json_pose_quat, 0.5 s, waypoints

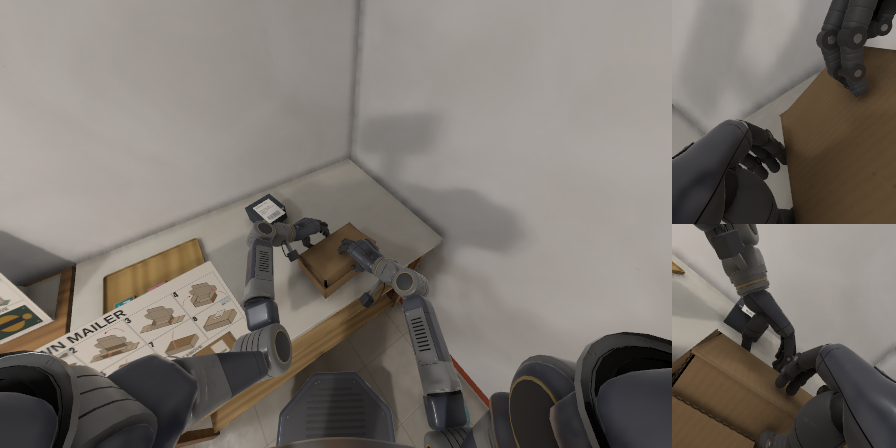R 480 -53 102, 38 29 -88, 70 53 48, 46, tips 16 17 125, 24 78 126, 6 77 125, -10 40 66, -21 39 59. L 583 44 60, 16 -31 -94, -60 72 -34, 44, tips 15 -19 124, 21 -78 125, 4 -77 125, -13 -76 121, -28 -78 109. Base. Camera 110 -3 726, 64 -2 -77, -3 -100 0
{"right": {"position": [0.480, -0.053, 0.102], "rotation": [0.111, 0.431, 0.867, 0.223], "gripper": 0.046, "thumb": [0.016, 0.017, 0.125], "index": [0.024, 0.078, 0.126], "middle": [0.006, 0.077, 0.125], "ring": [-0.010, 0.040, 0.066], "little": [-0.021, 0.039, 0.059]}, "left": {"position": [0.583, 0.044, 0.060], "rotation": [0.021, -0.330, 0.927, -0.175], "gripper": 0.044, "thumb": [0.015, -0.019, 0.124], "index": [0.021, -0.078, 0.125], "middle": [0.004, -0.077, 0.125], "ring": [-0.013, -0.076, 0.121], "little": [-0.028, -0.078, 0.109]}, "base": [0.000, 0.000, 0.000]}

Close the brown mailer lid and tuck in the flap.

{"right": {"position": [0.469, -0.064, 0.080], "rotation": [0.073, 0.434, 0.886, 0.148], "gripper": 0.044, "thumb": [0.015, 0.017, 0.125], "ring": [-0.010, 0.040, 0.065]}, "left": {"position": [0.586, 0.050, 0.068], "rotation": [0.024, -0.334, 0.926, -0.176], "gripper": 0.021, "thumb": [0.016, -0.038, 0.120], "index": [0.021, -0.065, 0.123], "middle": [0.004, -0.069, 0.124], "ring": [-0.013, -0.074, 0.121], "little": [-0.027, -0.075, 0.109]}}
